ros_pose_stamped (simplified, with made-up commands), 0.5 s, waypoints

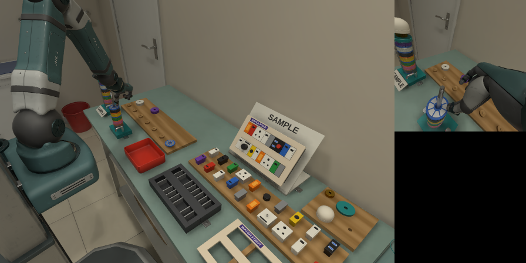R 468 337 169, -6 39 -92, 99 15 0, 38, tips 15 11 124, 15 83 125, 7 44 74. Base. Camera -14 -659 718, 58 58 -58, 70 -71 -1
pose: {position: {x: 0.4677, y: 0.3374, z: 0.1692}, orientation: {x: -0.639, y: -0.743, z: -0.129, w: 0.152}}
gripper: {position: 0.0376}
thumb: {thumb_x: 0.0145, thumb_y: 0.0105, thumb_z: 0.1245}
index: {index_x: 0.0145, index_y: 0.0826, index_z: 0.1254}
middle: {middle_x: 0.0065, middle_y: 0.0436, middle_z: 0.0740}
base: {forward: 0.0000, left: 0.0000, turn_left: 0.000}

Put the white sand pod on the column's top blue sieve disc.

pose: {position: {x: 0.5771, y: 0.4087, z: 0.1157}, orientation: {x: -0.643, y: -0.740, z: -0.129, w: 0.149}}
gripper: {position: 0.0378}
thumb: {thumb_x: 0.0147, thumb_y: 0.0102, thumb_z: 0.1245}
index: {index_x: 0.0146, index_y: 0.0819, index_z: 0.1255}
middle: {middle_x: 0.0065, middle_y: 0.0436, middle_z: 0.0741}
